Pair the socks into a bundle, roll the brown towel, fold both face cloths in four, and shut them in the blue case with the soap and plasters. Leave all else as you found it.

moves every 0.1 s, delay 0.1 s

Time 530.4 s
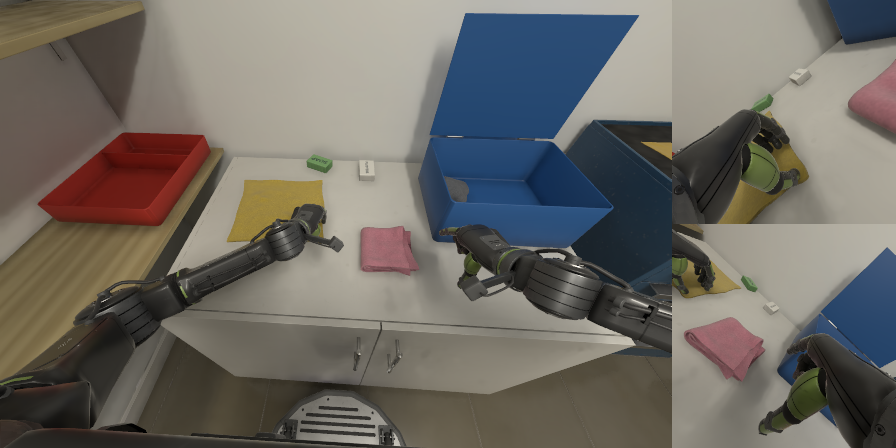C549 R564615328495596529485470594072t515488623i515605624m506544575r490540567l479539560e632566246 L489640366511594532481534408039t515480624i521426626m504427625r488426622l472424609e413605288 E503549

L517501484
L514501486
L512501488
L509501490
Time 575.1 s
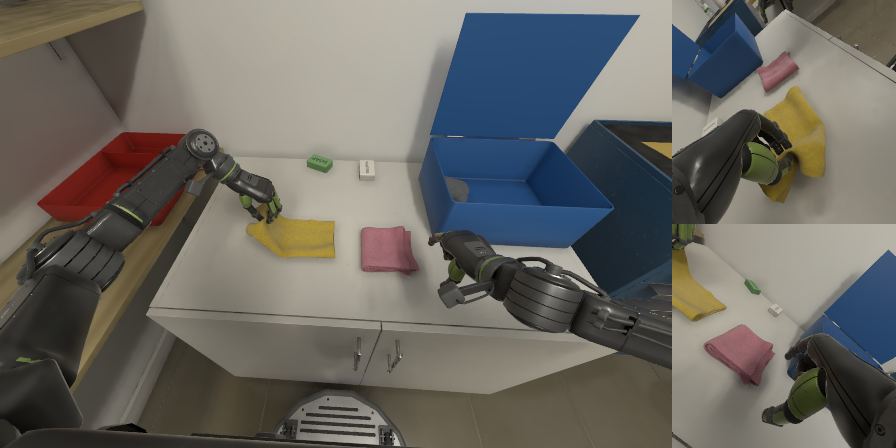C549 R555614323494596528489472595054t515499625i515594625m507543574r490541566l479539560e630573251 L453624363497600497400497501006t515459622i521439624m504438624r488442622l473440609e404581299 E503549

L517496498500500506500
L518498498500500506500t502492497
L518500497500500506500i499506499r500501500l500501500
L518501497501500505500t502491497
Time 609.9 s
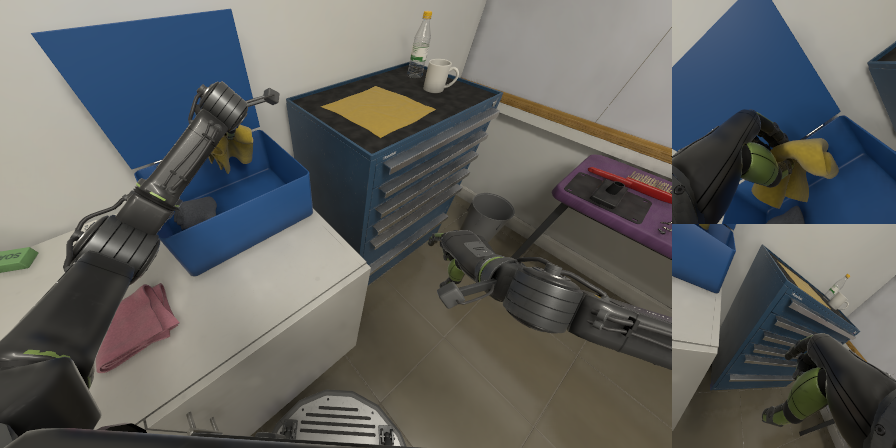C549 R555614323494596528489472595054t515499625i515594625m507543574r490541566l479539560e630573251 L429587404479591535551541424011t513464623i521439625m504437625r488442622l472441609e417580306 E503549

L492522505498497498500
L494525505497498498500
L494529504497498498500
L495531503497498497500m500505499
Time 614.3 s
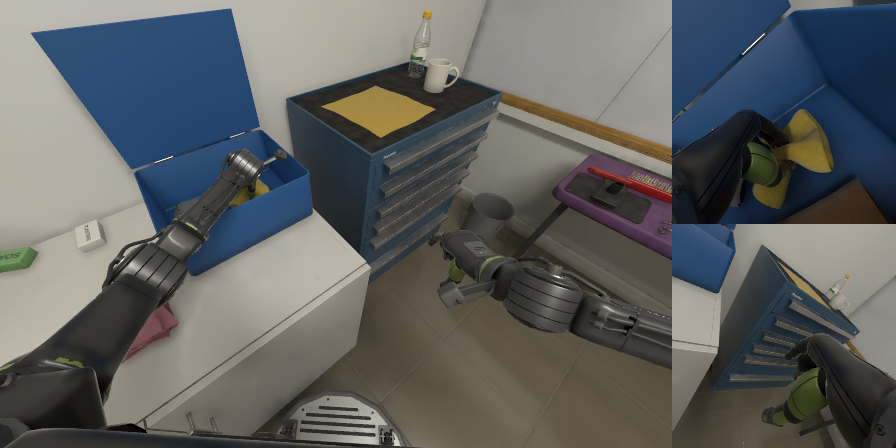C549 R555614323494596528489472595054t515499625i515594625m507543574r490541566l479539560e630573251 L432635400495599511561512422011t513465624i522441625m504439625r487443622l472442609e424593302 E503549

hold
L499499499
Lt503483494m500504498r500502500l500501500
hold
L500501499
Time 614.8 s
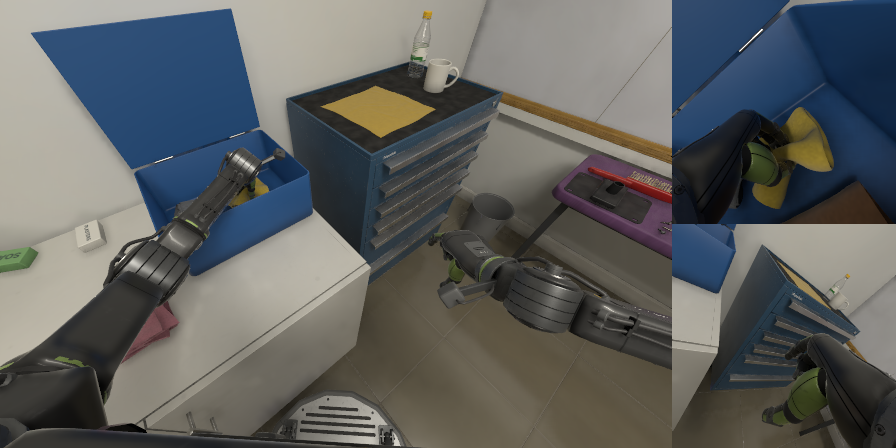C549 R555614323494596528489472595054t515499625i515594625m507543574r490541566l479539560e630573251 L431636400496599510561510422011t514465624i522441625m504439625r487443622l472442609e424592303 E503549

L500503500
L501504500499500499500
L501504499m500504499
L500504499
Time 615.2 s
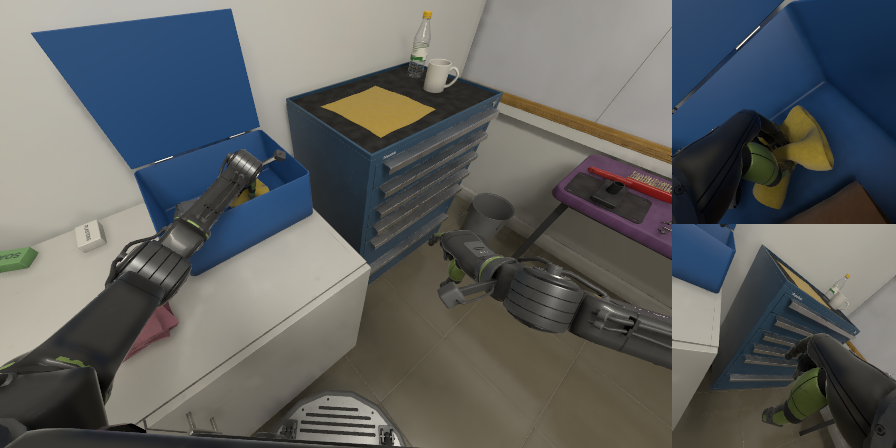C549 R555614323494596528489472595054t515499625i515594625m507543574r490541566l479539560e630573251 L432637401497600509561509422011t514465624i522441625m504439624r487444622l472443609e425592303 E503549

L500504499
L500503499499500499500
hold
hold
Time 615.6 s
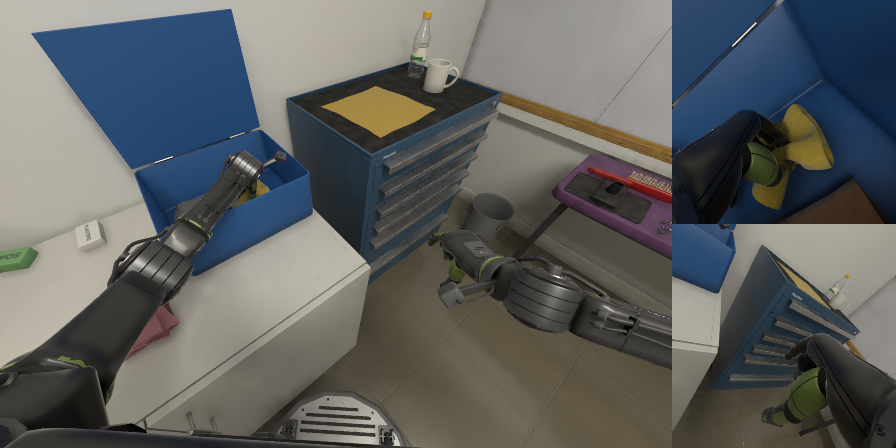C549 R555614323494596528489472595054t515499625i515594625m507543574r490541566l479539560e629573251 L432638401497600509561509421011t514465624i522441625m504439625r487444622l472443609e425592303 E503549

hold
Lt503488496i499506498m500503499r500499500l500498500
Lt502498499i499500500m500499500r500495500l500494500
Lt501504500i500496500m500497500r500492500l500493500
L499501499t502504500i500495500m500497501r500493500l500493500
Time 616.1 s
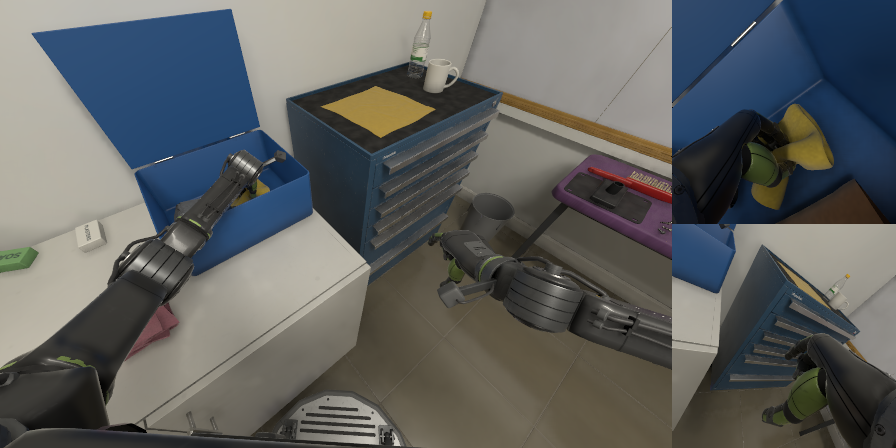C549 R555614323494596528489472595054t515499625i515594625m507543574r490541566l479539560e629573251 L432638401497600508561508421013t514467624i521440625m504438624r487441622l472439609e426592303 E503549

L499500499t502503500r500494500
Lt501504500i500495501m500496501r500494500l500495500
Lt501504500i500495501m500495501r500497500
Lt500505500i500493501m500493501r500496500l501495500
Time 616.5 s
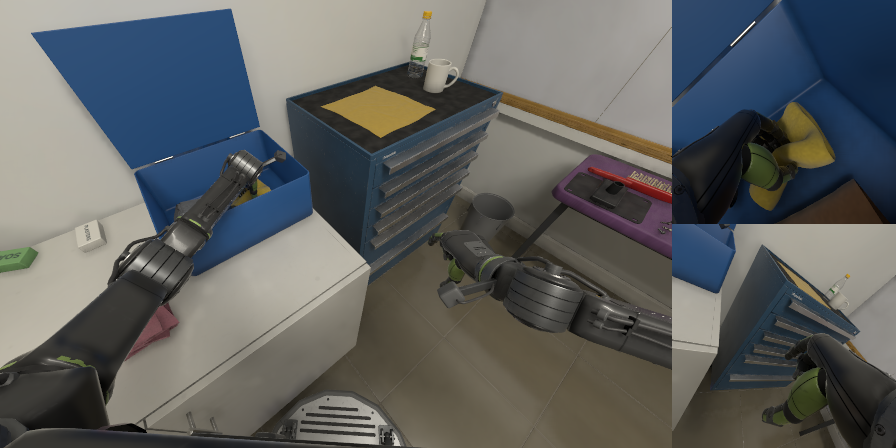C549 R555614323494596528489472595054t515499625i515594625m507543574r490541566l479539560e629573251 L432638401498600508561508421023t515473624i521434625m504435625r487433622l472432609e426592303 E503549

Lt500502500i500494500m500494500r500498500
Ll500498500
hold
Lt500502500i500496500m500496500r500497500l500497500
hold
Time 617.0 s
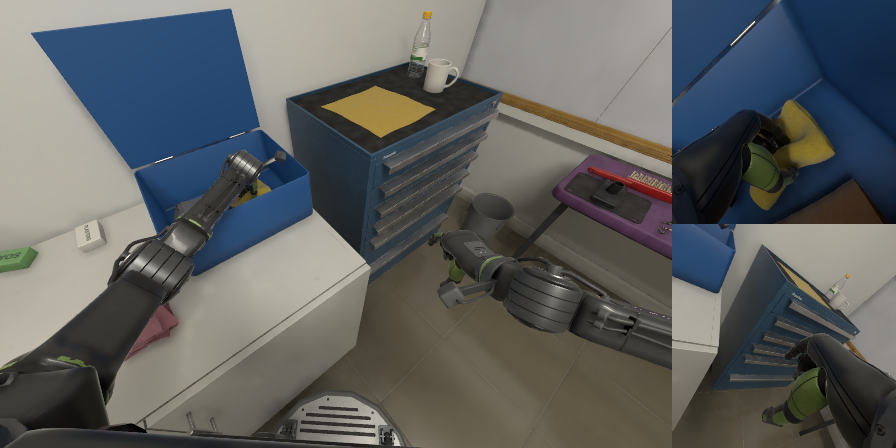C549 R555614323494596528489472595054t515499625i515594625m507543574r490541566l479539560e629573251 L432638401498600508561508421032t516476624i521428625m504429625r487430622l472429609e426592303 E503549

Lt500505500i499495499m500494500r500496500l500495500
Li499496500
Lt500505500i500494500m500493501r500496500l500495500
hold
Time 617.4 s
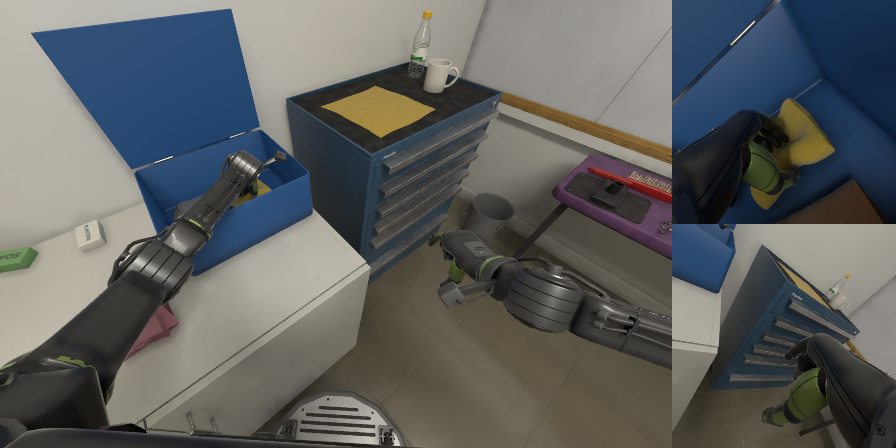C549 R555614323494596528489472595054t515499625i515594625m507543574r490541566l479539560e629573251 L432638401498600508561508421041t515480624i520423625m504424625r487426622l472424609e426592303 E503549

Lt500505500i500495500m500493500r500495500l500495500
L500500499i500496500l500497500
Lt500505500i500495500m500494500r500495500l500496500
hold
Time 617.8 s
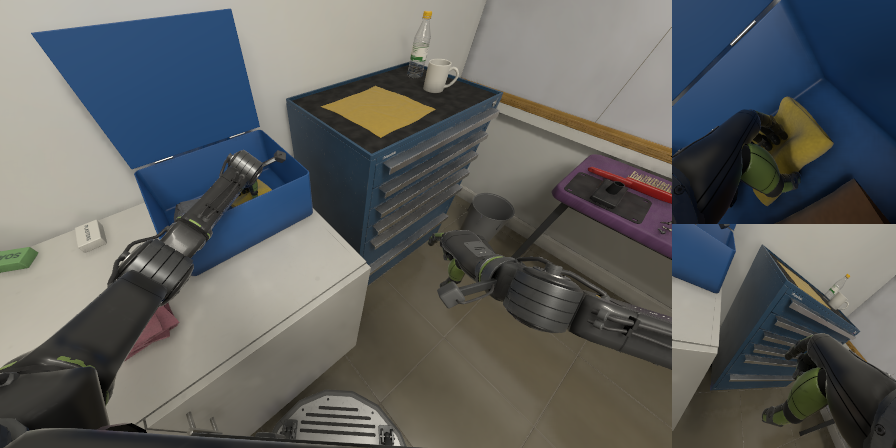C549 R555614323494596528489472595054t515499625i515594625m507543574r490541566l479539560e630573251 L432638401498600508561508422052t515485624i521417625m504417625r487421622l472418610e426592303 E503549

Lt500505500i500495500m500494500r500495500l500495500
hold
Lt500505500i500495500m500494500r500495500l501499500
L499500499l500498499
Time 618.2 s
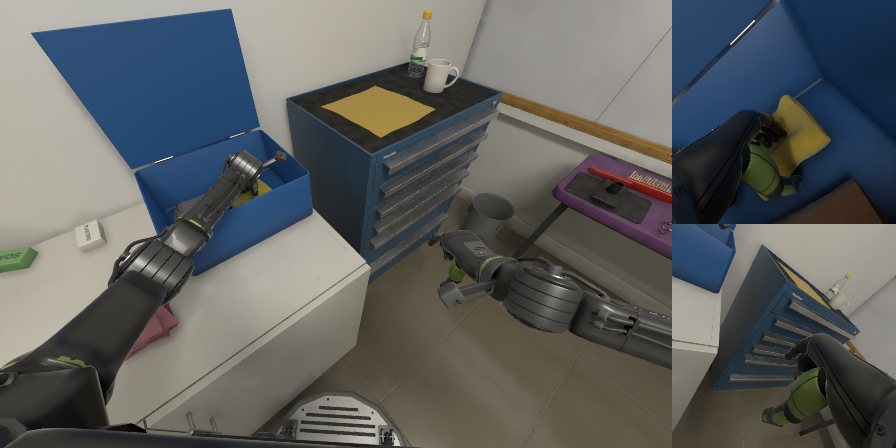C549 R555614323494596528489472595054t515499625i515594625m507543574r490541566l479539560e629573251 L432639400498600508561508421063t515490624i521412625m504412625r487415622l472413609e426592303 E503549

hold
Lm500499500l500498500
Li500501500l500499500
Lm500501500
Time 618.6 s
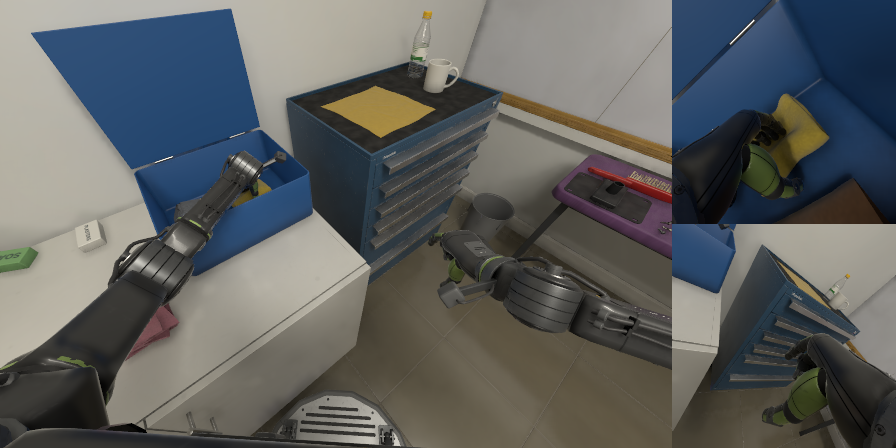C549 R555614323494596528489472595054t515499625i515594625m507543574r490541566l479539560e629573251 L432639400498600508561508421069t515493624i521409625m504409625r487412622l472410609e426592303 E503549

Li500502500
L499498499i500502500m500502501
L499491499501499501500i500503500m500502501
L500483499m500502500
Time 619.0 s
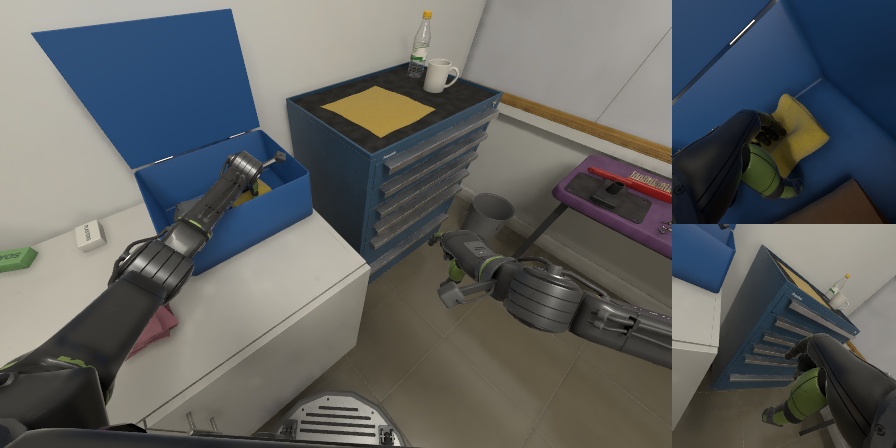C549 R555614323494596528489472595054t515499625i515594625m507543574r490541566l479539560e630573251 L432639400498600508561508421068t515493624i521410625m504410625r487412622l473414610e426592303 E503549

L500474498502500502500m500502500
L499467498503500502500
L498463497503500502500
L498460497503500502500
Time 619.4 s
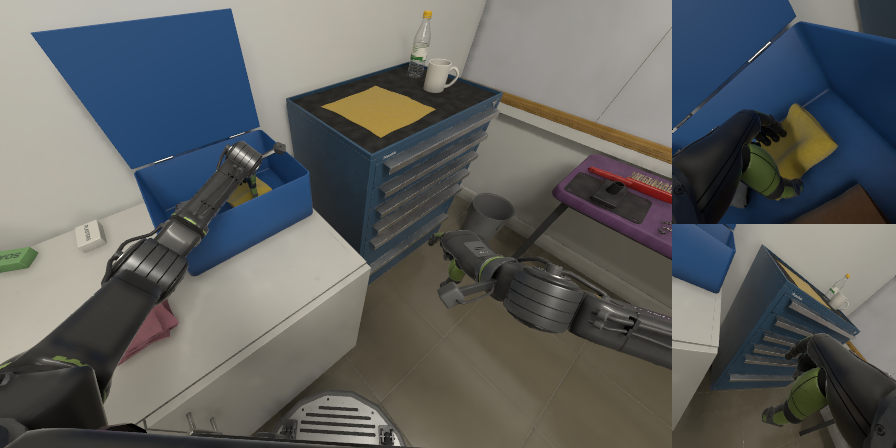C549 R555614323494596528489472595054t515499625i515594625m507543574r490541566l479539560e630573251 L432629400495599511562512422066t515493624i521413625m504412626r487412622l473414610e423591303 E503549

L498458494504503503500
L497457490504505503500
L495457484504508503500e476492493
L495458481504511502500
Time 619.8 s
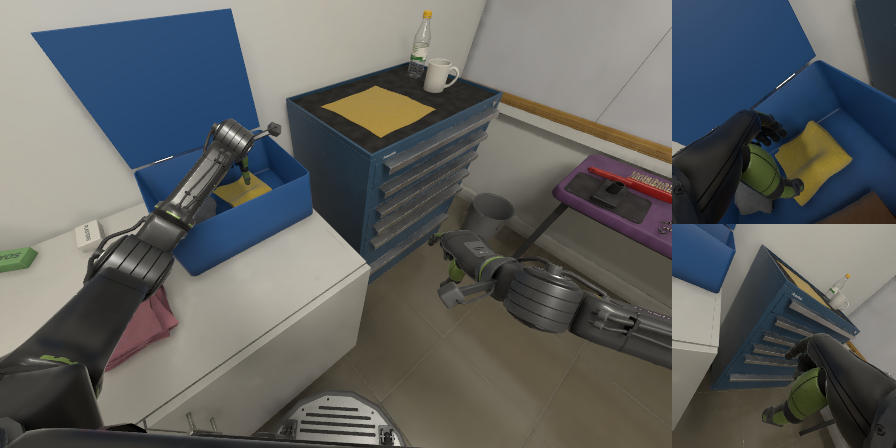C549 R555614323494596528489472595054t515499625i515594625m507543574r490541566l479539560e629573251 L431611398491598517558519421066t515493624i521413625m504413626r487412622l473414610e418588303 E503549

L494464478503512502500
L493472476502513501500
L492480476501513501500
L490487474500513500500
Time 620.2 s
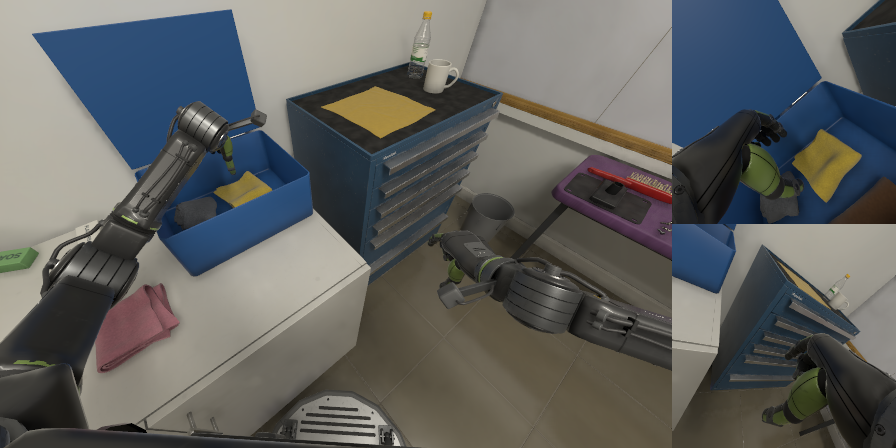C549 R555615323494596528489472595054t515499625i515594625m507543574r490541566l479539560e630573251 L429596390492597524543525413066t515493624i521413625m504413626r487412622l473414610e406587297 E503549

L488490471499514499500
L486492467499515499500
L484493464498516500500
L482493462498516500500e463488462
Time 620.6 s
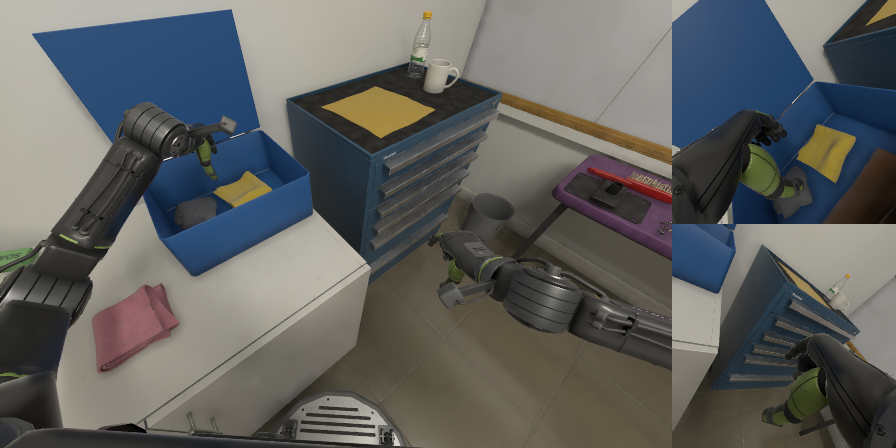C549 R555615323494596528489472595054t515499625i515594625m507543574r490541566l479539560e630573251 L424591377497597525524525406066t515493624i521413625m504413626r487412622l473414610e393586286 E503549

L481493460498516499500e462482456
L480495459498517499500
L480496459498517500500
L481497461498515500500
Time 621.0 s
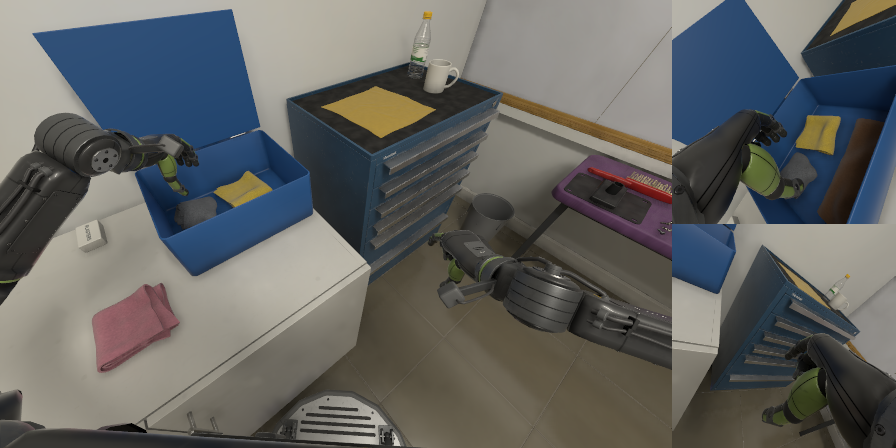C549 R555614323494596528489472595054t515499625i515594625m507543574r490541566l479539560e630573251 L417589361502597523500523403066t515493624i521413625m504413626r487412622l473414610e378579268 E503549

L485497470498512499500e477450455
L493497480499510500500e484438467
L494498484499508500500e492435473
L491499483499506499500e498443473
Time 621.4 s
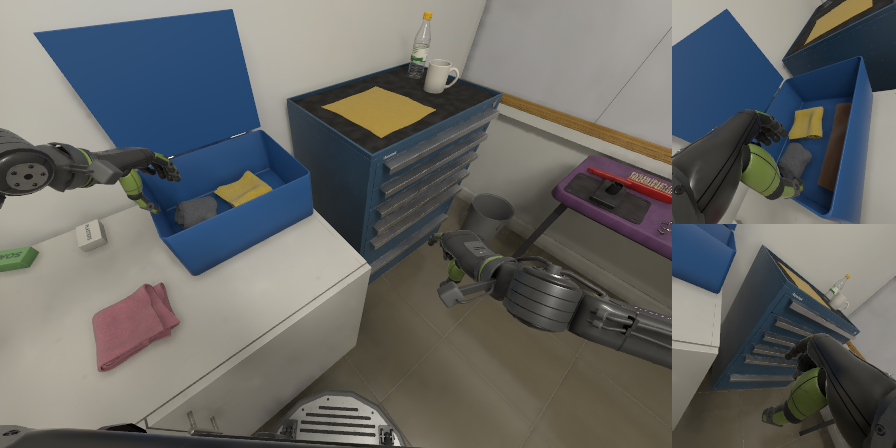C549 R555614323494596528489472595054t515499625i515594625m507543574r490541566l479539560e630573251 L411588348506598520481520404066t515493624i521413625m504413626r487412622l473414610e368558249 E503549

L487502477498508499500e503449472
L483503470498511500500e506456469
L480506465498513501500e507469468
L480508464498514500500e505487470
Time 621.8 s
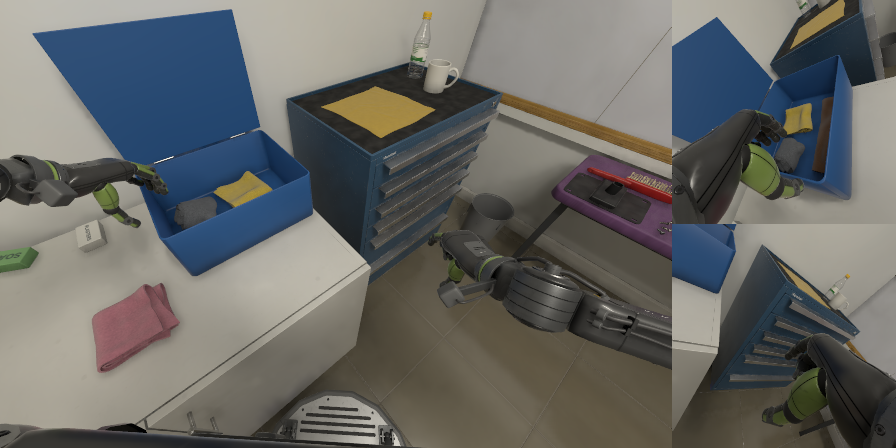C549 R555614323494596528489472595054t515499625i515594625m507543574r490541566l479539560e630574251 L406589338508598517469518407066t515493624i521413625m504413626r487412622l473414610e369535237 E503549

L481512464498514500500e503500473
L481515464498514501500e502506475
L482518465498514501500
L483520467497513501500
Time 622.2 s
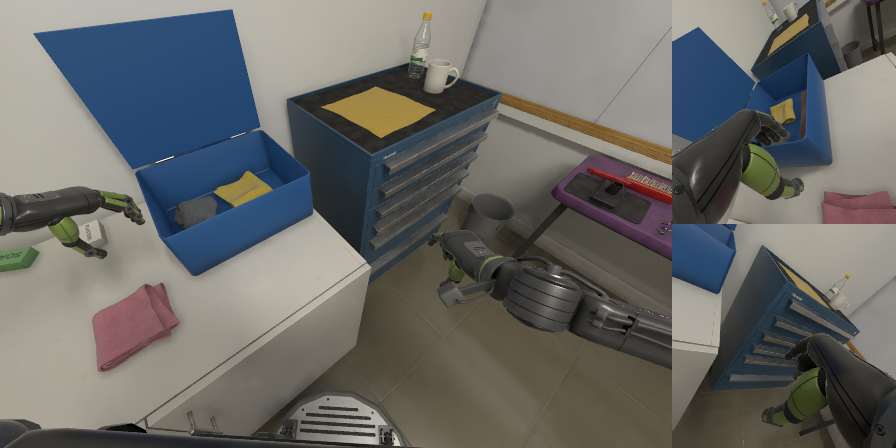C549 R555614323494596528489472595054t515499625i515594625m507543574r490541566l479539560e630573251 L397594322510599513452516414066t515493624i521413625m504413626r487412622l473414610e370533224 E503549

L483522469497512501500
L484522471498511501500
L485522475499510501500
L487523478499509501500
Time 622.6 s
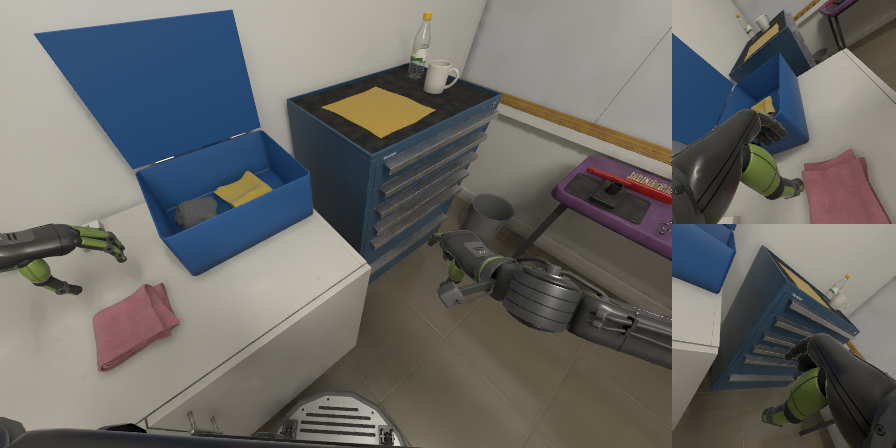C549 R555614323494596528489472595054t515499625i515594625m507543574r490541566l479539560e630574251 L389604308511599509437514423066t515493624i521413625m504413626r487412622l473414610e371536218 E503549

L488525481499508501500
L490528483499507501500
L491531485500507500500
L492534487500506500500
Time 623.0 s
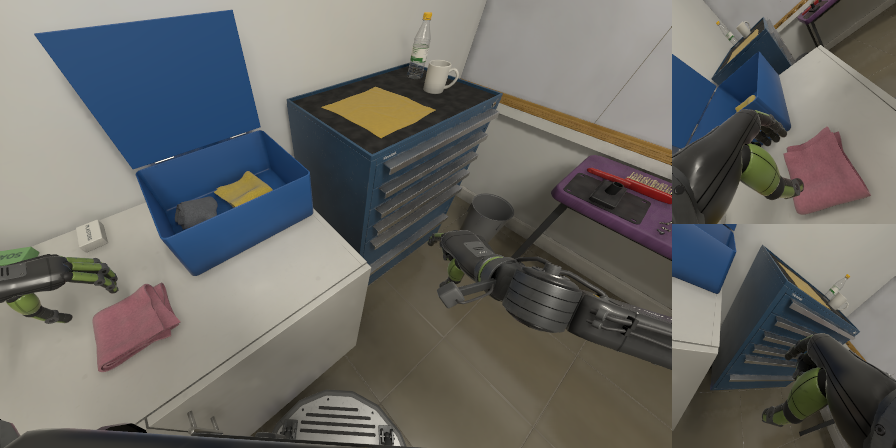C549 R555614323494596528489472595054t515499625i515594625m507543574r490541566l479539560e630574251 L384615299511599506428512431066t515493624i521413625m504413626r487412622l473414610e371539217 E503549

L493535489500505500500
L495533491500504501500
L496526494
L498518496500501500500
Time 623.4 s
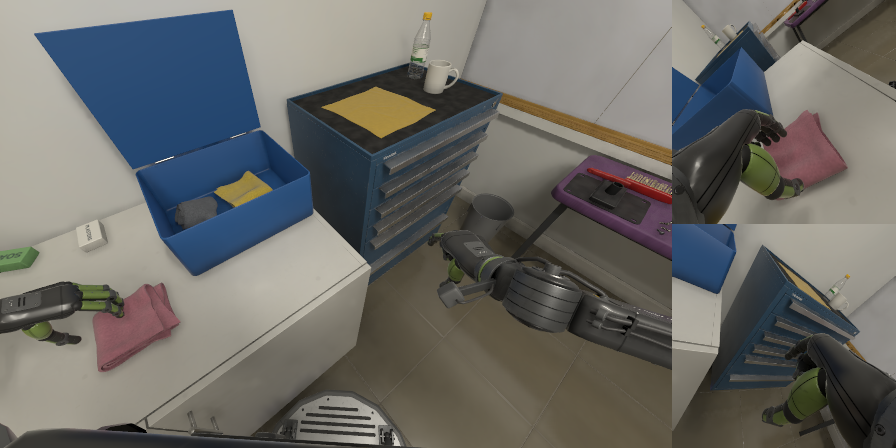C549 R555614323494596528489472595054t515499625i515594625m507543574r490541566l479539560e630574251 L380630294512599506423513437066t515493624i521413625m504413626r487412622l473414610e369544220 E503549

L499510499500501500500
hold
L501500500
hold
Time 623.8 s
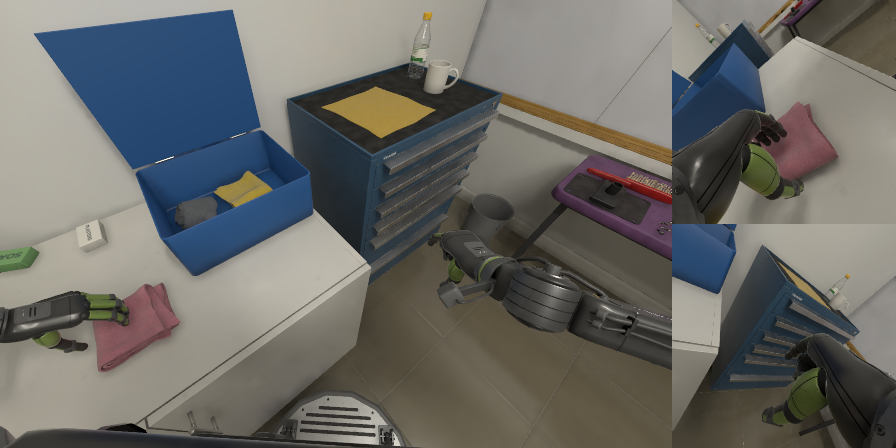C549 R555614323494596528489472595054t515499625i515594625m507543574r490541566l479539560e630574251 L379636293512599506422513438066t515493624i521413625m504413626r487412622l473414610e369546222 E503549

hold
hold
hold
L502498501
hold
